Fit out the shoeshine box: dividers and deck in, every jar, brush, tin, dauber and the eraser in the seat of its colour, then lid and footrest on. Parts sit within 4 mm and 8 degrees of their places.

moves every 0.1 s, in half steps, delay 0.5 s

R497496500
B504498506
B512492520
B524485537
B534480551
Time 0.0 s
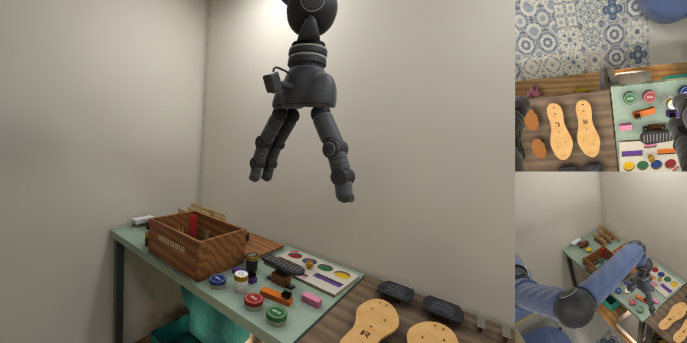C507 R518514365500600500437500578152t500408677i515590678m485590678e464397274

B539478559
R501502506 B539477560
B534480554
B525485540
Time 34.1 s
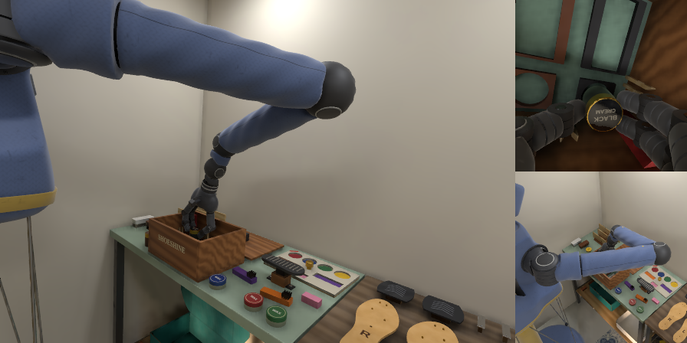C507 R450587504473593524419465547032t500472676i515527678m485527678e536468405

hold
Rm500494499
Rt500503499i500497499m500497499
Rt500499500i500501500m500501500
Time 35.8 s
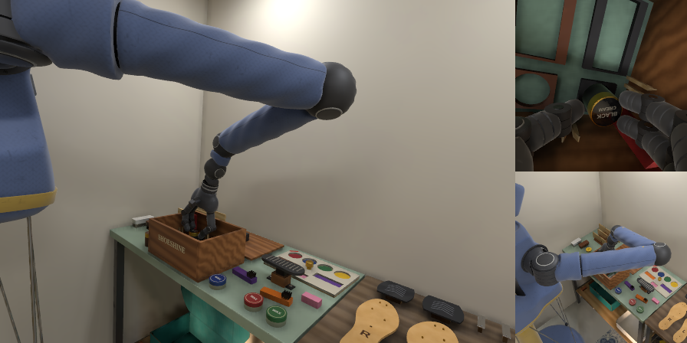C507 R450584504474594524418465546037t500470676i515529678m485530678e536465404

R404460498495444476500e427438623
R402480499493444477500m500501500e421452623
R404502498492446480500e410470623
R415528498491448482500
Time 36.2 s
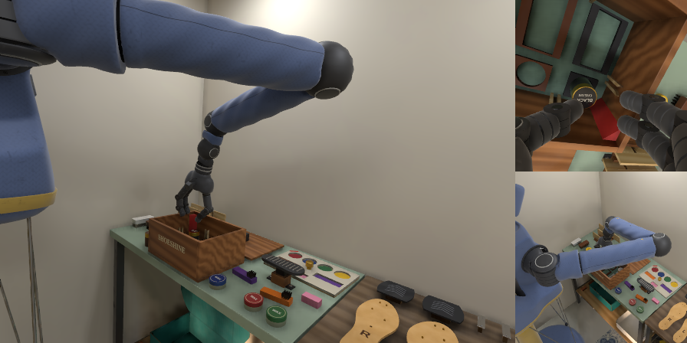C507 R444570503478595520409472531041t500468677i515531678m485531678e534455412

R430552498491452484500
R452568498493462488500
R470568500494470492500
R487554499496480495500
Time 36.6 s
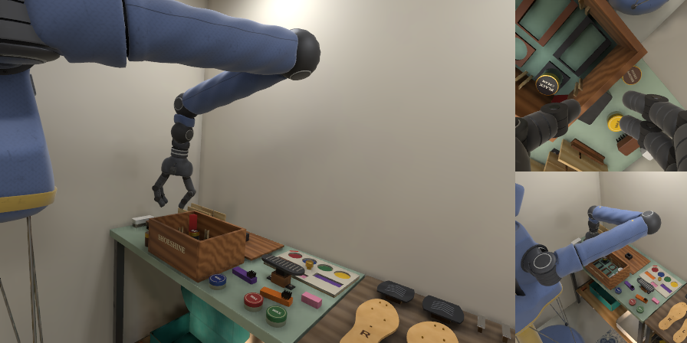C507 R425561503488599511401489494045t500465677i515533678m485533678e519441437

R493536499497490497500e485520517
R497516499499496498500
R497504499
hold
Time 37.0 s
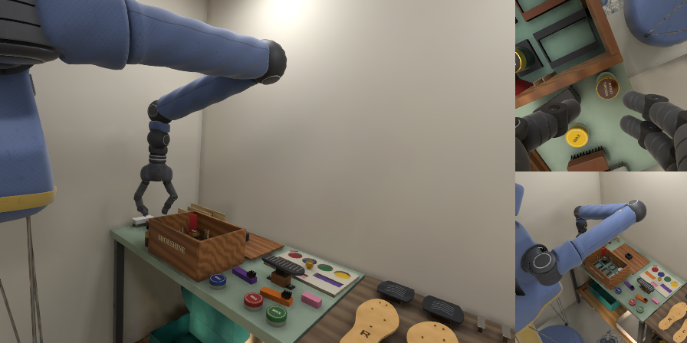C507 R411571502498600502408499461045t500465677i515533678m485533678e502443458

hold
R496506500
R496516500
R497528497
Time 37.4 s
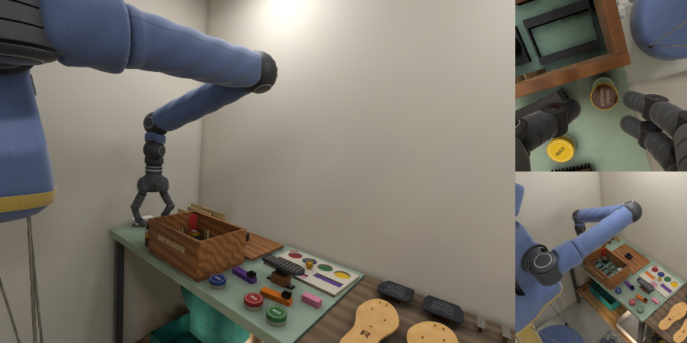C507 R409580502500600499412500452045t500465677i515533678m485533678e497447463

R496536495
R496536495
R497528497
R497520497
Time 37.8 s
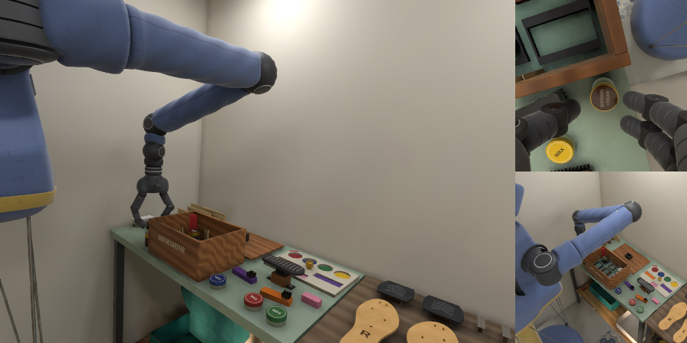C507 R409582502500600500412500452045t500465677i515533678m485533678e497448463

R497514499
R498506501
hold
hold
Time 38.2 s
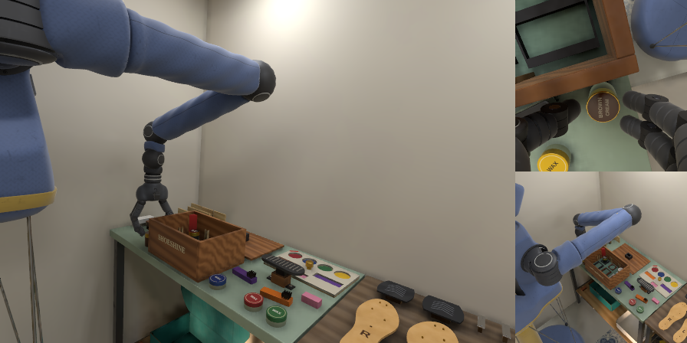C507 R409590501500600500412500452045t500465677i515533678m485533678e497455464

Rt500508500i500492500m500492500
Rt500512500i500489500m500488500
Rt500511500i500489500m500488500
Rt500501500i500499500m500499500
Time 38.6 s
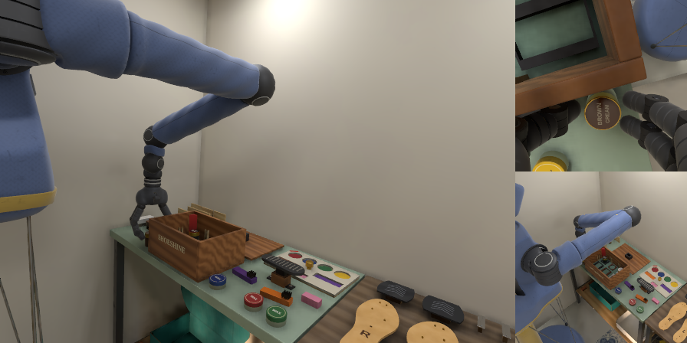C507 R409592501500600500412500452045t500465677i515533678m485533678e497456464

Rt500504497i500498498m500499498
Rt500508496i500495497m500496497
Ri500495498
Rt500508498i500493499m500494499
hold
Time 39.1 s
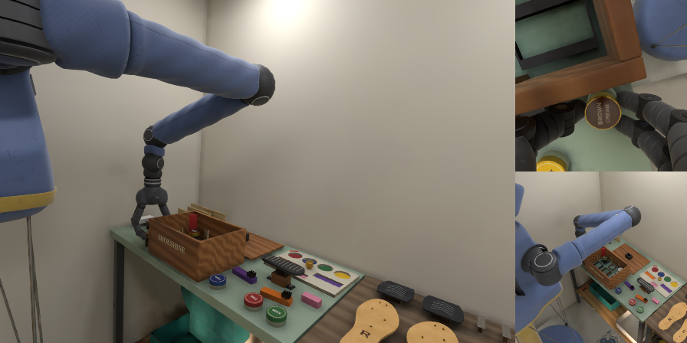C507 R409592501500600500412500452031t500472678i515526679m485526679e497456464

hold
hold
R497486499
R497468499500502500500e503474497
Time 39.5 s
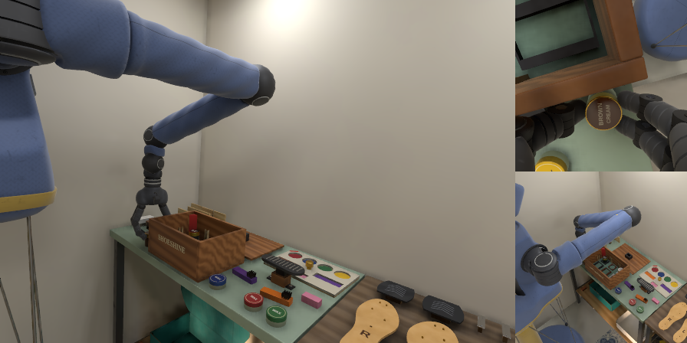C507 R409592501500600500412500452031t500473676i515527677m485526677e497457464

R497440499500508500500
R499414498500516500500
R506394498500524500500
R513378499500532500500e526420463
R528384495498536501500e532424452
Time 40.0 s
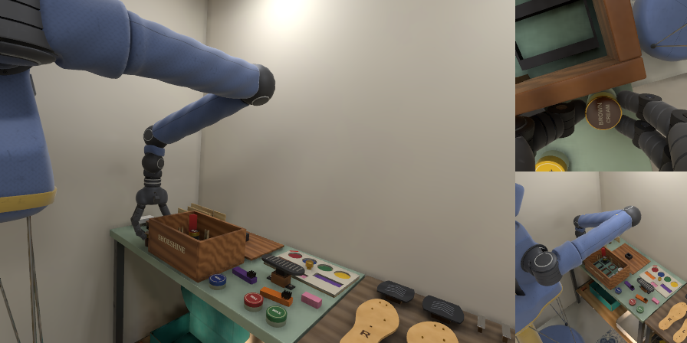C507 R409591501500600500412500452031t500473676i515526678m485526678e497456464

R546400490498538501500e540428440
R571432488498538501500e543420431
R590468487498540501500e548446426
R605502483498542501500e563494418
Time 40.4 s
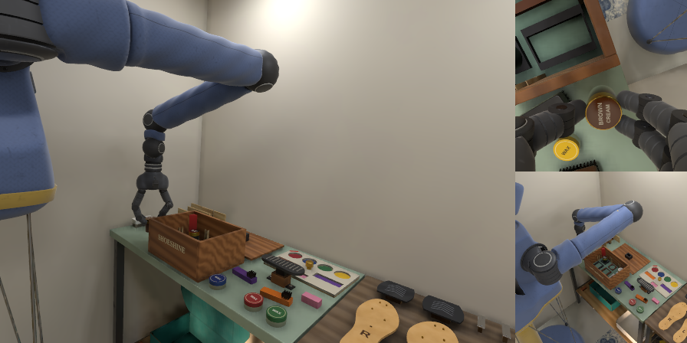C507 R410575501500600500408500462031t500473676i515526678m485526678e499445461

R612528482498544501500e570528417
R613550480498546501500e563542422
R607558482499544498500
R598570481499540498500
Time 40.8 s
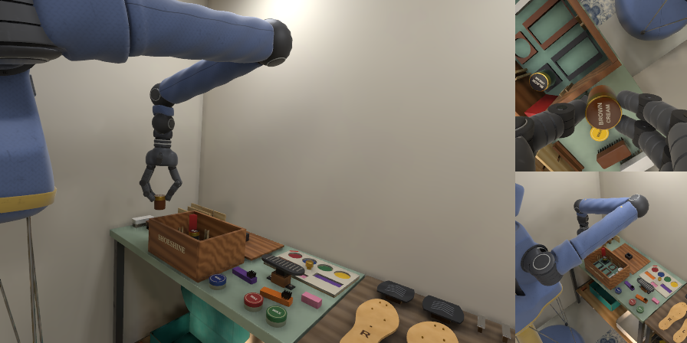C507 R420555499499600500401499488031t500473676i515526678m485526678e506427450

R587576486500536500500
R565582489500530500500
R540578492501522497500
R517560495501514497500
